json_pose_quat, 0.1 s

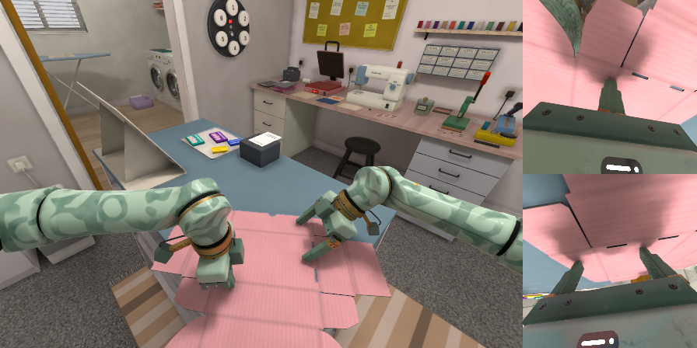R 542 -91 868, 0 62 -79, -100 0 0, 101. L 429 82 866, 1 -14 -99, 100 0 1, 0. Base. Head 0 35. Camera 176 24 1307, 82 -1 -57, 0 -100 2
{"right": {"position": [0.542, -0.091, 0.868], "rotation": [0.231, -0.669, 0.668, 0.230], "gripper": 0.101}, "left": {"position": [0.429, 0.082, 0.866], "rotation": [0.054, 0.705, 0.706, -0.046], "gripper": 0.000}, "base": [0.000, 0.000, 0.000], "head": [0.000, 0.612]}

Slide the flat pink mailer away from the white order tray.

{"right": {"position": [0.541, -0.090, 0.861], "rotation": [0.229, -0.669, 0.669, 0.227]}, "left": {"position": [0.427, 0.082, 0.861], "rotation": [0.051, 0.705, 0.705, -0.051]}}
